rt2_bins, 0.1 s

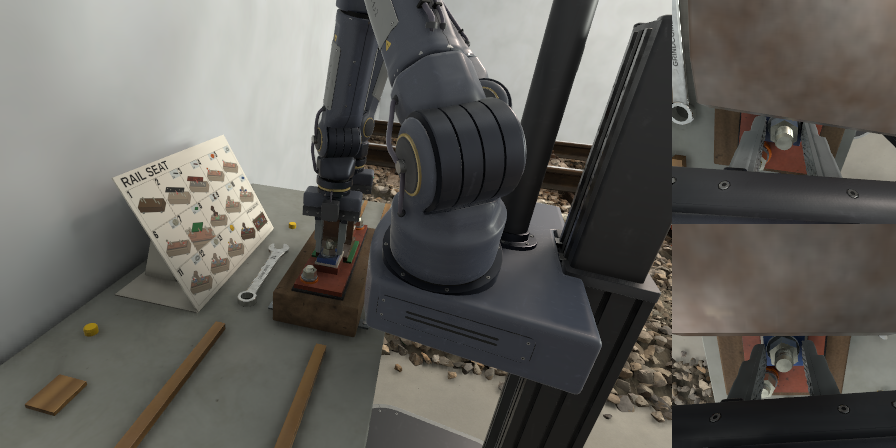R 320 -180 134, 0 0 -100, 97 26 0, 33. L 291 -18 134, 0 0 -100, -97 -26 0, 33. Base. Camera 28 649 514, 32 -85 -42, -92 -39 8

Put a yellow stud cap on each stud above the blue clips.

0 128 128 136 128 128 128 178 128 128 137 128 128 128 178 128 128 128
